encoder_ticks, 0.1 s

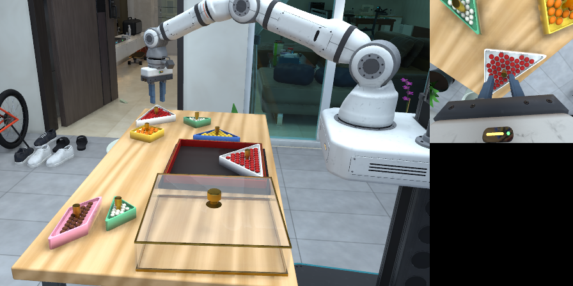R joints 21 66 49 0 65 15, 745 -261 79, 0 0 -100, 59 81 0, 33. Torso joints 507. Camera 313 1089 460, 14 -92 -36, -99 -17 3
2285,2801,2603,2047,2786,2221,33,507

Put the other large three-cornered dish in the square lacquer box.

2282,2809,2601,2047,2780,2224,33,507
